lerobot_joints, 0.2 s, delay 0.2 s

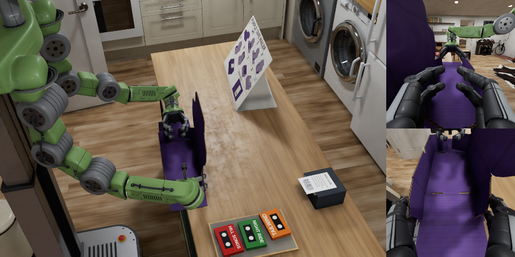R joints 23 -7 45 52 100 -135 37, 472 -153 908, 3 76 -64, 100 -4 1, 126, tips 18 -81 142, 18 77 145, -18 77 145, -18 -77 145. L joints 16 2 47 21 128 -133 25, 485 85 959, -3 -100 -7, -100 3 -2, 22, tips 19 19 146, 18 -19 147, -18 -19 146, -18 19 147. Torso joints 785. Base. Camera 366 -1218 2112, 11 75 -66, 98 -19 -5
{"right_j1.pos": 23.4, "right_j2.pos": -6.6, "right_j3.pos": 44.9, "right_j4.pos": 52.1, "right_j5.pos": 99.7, "right_j6.pos": -135.2, "right_j7.pos": 36.7, "right_grip.pos": 100, "right_thumb_x.pos": 18.5, "right_thumb_y.pos": -81.4, "right_thumb_z.pos": 142.2, "right_index_x.pos": 18.4, "right_index_y.pos": 76.5, "right_index_z.pos": 145.2, "right_middle_x.pos": -18.4, "right_middle_y.pos": 76.6, "right_middle_z.pos": 144.9, "right_ring_x.pos": -18.4, "right_ring_y.pos": -77.0, "right_ring_z.pos": 145.0, "left_j1.pos": 16.3, "left_j2.pos": 1.9, "left_j3.pos": 46.5, "left_j4.pos": 21.3, "left_j5.pos": 127.7, "left_j6.pos": -132.7, "left_j7.pos": 25.3, "left_grip.pos": 17, "left_thumb_x.pos": 18.6, "left_thumb_y.pos": 19.1, "left_thumb_z.pos": 146.5, "left_index_x.pos": 18.4, "left_index_y.pos": -18.9, "left_index_z.pos": 146.8, "left_middle_x.pos": -18.4, "left_middle_y.pos": -18.8, "left_middle_z.pos": 145.9, "left_ring_x.pos": -18.4, "left_ring_y.pos": 19.1, "left_ring_z.pos": 146.7, "t1.pos": 785.5, "forward.pos": 0.0, "left.pos": 0.0, "turn_left.pos": 0.0}

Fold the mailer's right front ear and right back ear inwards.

{"right_j1.pos": 23.4, "right_j2.pos": -6.4, "right_j3.pos": 44.9, "right_j4.pos": 51.9, "right_j5.pos": 99.7, "right_j6.pos": -135.2, "right_j7.pos": 36.8, "right_grip.pos": 77, "right_thumb_x.pos": 18.5, "right_thumb_y.pos": -60.1, "right_thumb_z.pos": 148.9, "right_index_x.pos": 18.4, "right_index_y.pos": 42.5, "right_index_z.pos": 152.8, "right_middle_x.pos": -18.4, "right_middle_y.pos": 43.0, "right_middle_z.pos": 152.1, "right_ring_x.pos": -18.4, "right_ring_y.pos": -42.7, "right_ring_z.pos": 152.8, "left_j1.pos": 16.2, "left_j2.pos": 3.5, "left_j3.pos": 44.3, "left_j4.pos": 19.6, "left_j5.pos": 128.8, "left_j6.pos": -133.5, "left_j7.pos": 24.8, "left_grip.pos": 18, "left_thumb_x.pos": 18.2, "left_thumb_y.pos": 19.2, "left_thumb_z.pos": 146.6, "left_index_x.pos": 18.4, "left_index_y.pos": -19.2, "left_index_z.pos": 146.9, "left_middle_x.pos": -18.4, "left_middle_y.pos": -19.9, "left_middle_z.pos": 146.9, "left_ring_x.pos": -18.4, "left_ring_y.pos": 20.3, "left_ring_z.pos": 146.9, "t1.pos": 784.8, "forward.pos": -0.1, "left.pos": 0.0, "turn_left.pos": 0.0}
